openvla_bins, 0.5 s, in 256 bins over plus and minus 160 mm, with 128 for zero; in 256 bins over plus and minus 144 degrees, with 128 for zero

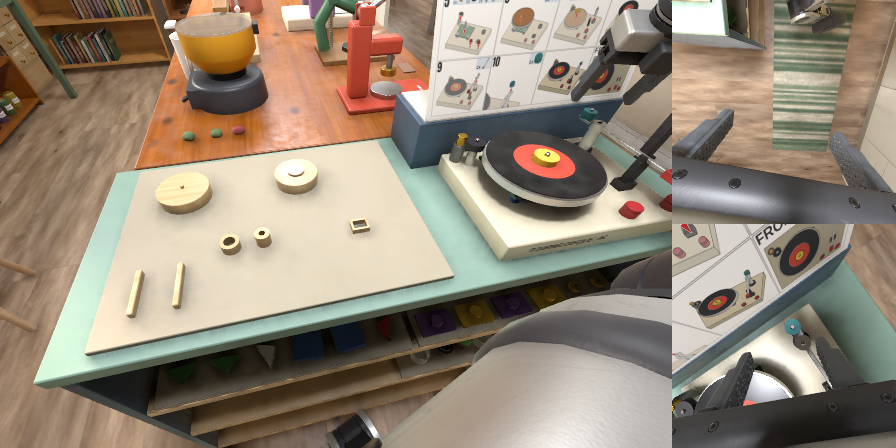R 442 -214 502, 7 37 93, 99 12 -12, 70. L -432 158 97, -1 67 74, 4 74 -67, 110. Base. Head -32 48. Camera 387, 0 -67 -74

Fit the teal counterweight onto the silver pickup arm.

102 138 81 128 128 128 162 128 128 128 128 128 128 255 128 128 128 128 128
